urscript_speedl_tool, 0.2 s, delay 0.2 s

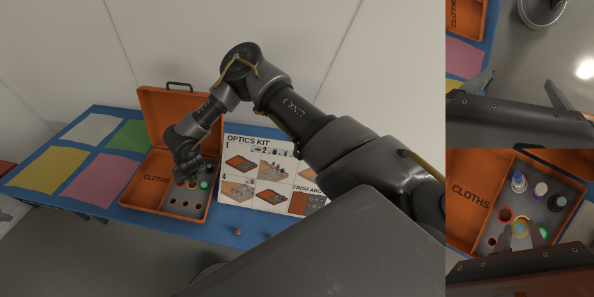R -136 592 365, -16 94 31, 88 0 47, 35. L -441 336 54, 0 100 0, -7 0 -100, 110. Base. Head -26 49. Camera 681, 0 75 66, 100 0 0

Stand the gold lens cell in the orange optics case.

speedl(in_tool([-0.013, 0.001, 0.034, 0.00, 0.00, 0.00]), a=5) # right
rq_move(187) # right
speedl(in_tool([0.000, 0.000, 0.000, 0.00, 0.00, 0.00]), a=5) # left
rq_move(0) # left
set_base([0.000, 0.000, 0.00])
set_head([0.00, 0.00])
